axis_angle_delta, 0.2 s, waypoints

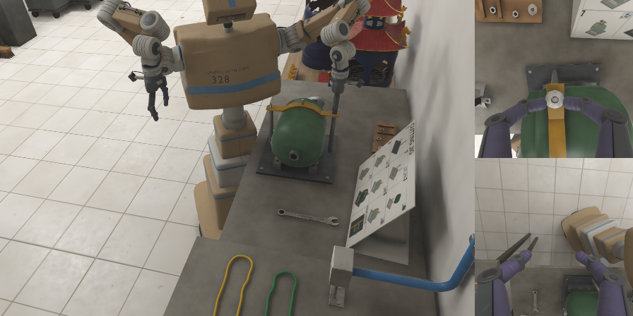R 331 -322 334, -3 0 -100, -88 48 3, 69, tips 0 -44 146, 0 43 147. L 374 323 220, 0 0 -100, 87 -49 0, 22, tips 0 21 130, 0 -17 130. Base. Camera 1491 -300 1066, -74 15 -65, 25 97 -6

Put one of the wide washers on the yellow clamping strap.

right position: 0.0 0.0 0.0; gripper: 7.0; thumb: 0.0 0.0 0.0; index: 0.0 0.0 0.0
left position: 0.1 -0.1 -0.2; gripper: 0.7; thumb: 0.0 -0.4 -0.2; index: 0.0 0.4 -0.2
